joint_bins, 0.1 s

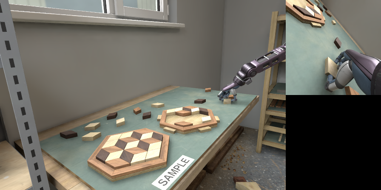R joints 95 68 -123 101 63 -28 36, 509 -300 19, 0 1 -100, 97 26 0, 23, tips 13 14 90, 14 62 91, 5 37 62, -8 33 55, -18 33 50. Torso joints 593. Base. Camera 274 788 359, 58 -77 -26, -80 -59 -5

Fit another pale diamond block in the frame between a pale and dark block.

129 128 128 129 129 127 128 21 128 129 128 128 128 128 128 128 128 128 128 128 128 128 128 128 128 128 128
